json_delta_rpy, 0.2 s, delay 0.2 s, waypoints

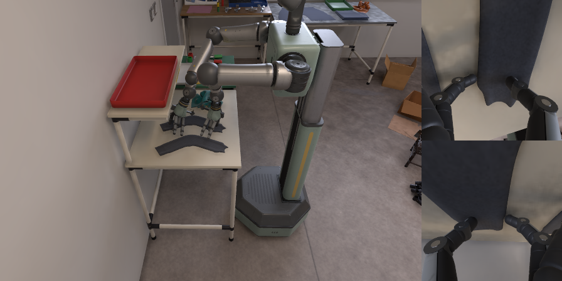R 666 -22 17, 49 24 -84, -44 90 0, 41, tips 0 -31 144, 23 103 129, 0 28 146, -23 99 132. L 412 -4 18, 8 -6 -99, -49 -87 2, 44, tips 0 30 145, 23 -103 129, 0 -31 147, -23 -103 129. Base. Camera 366 1243 1039, 4 -74 -67, -100 -3 -2

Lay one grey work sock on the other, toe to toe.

{"right": {"position": {"x": 1.8, "y": -4.6, "z": -3.9}, "rotation": {"roll": 1.1, "pitch": 1.0, "yaw": 0.5}, "grip": 0.24, "thumb": {"thumb_x": 0.0, "thumb_y": 5.6, "thumb_z": 0.3}, "index": {"index_x": 0.0, "index_y": -0.1, "index_z": 0.1}, "middle": {"middle_x": 0.0, "middle_y": -6.6, "middle_z": 0.0}, "ring": {"ring_x": 0.0, "ring_y": 3.6, "ring_z": -3.5}}, "left": {"position": {"x": -2.4, "y": -4.1, "z": -4.8}, "rotation": {"roll": 0.5, "pitch": 0.0, "yaw": 0.6}, "grip": 0.24, "thumb": {"thumb_x": 0.0, "thumb_y": -7.7, "thumb_z": -0.3}, "index": {"index_x": 0.0, "index_y": -0.1, "index_z": -0.1}, "middle": {"middle_x": 0.0, "middle_y": 6.5, "middle_z": 0.0}, "ring": {"ring_x": 0.0, "ring_y": -0.1, "ring_z": -0.1}}, "base": {"forward": 0.4, "left": 0.0, "turn_left": 0.0}}
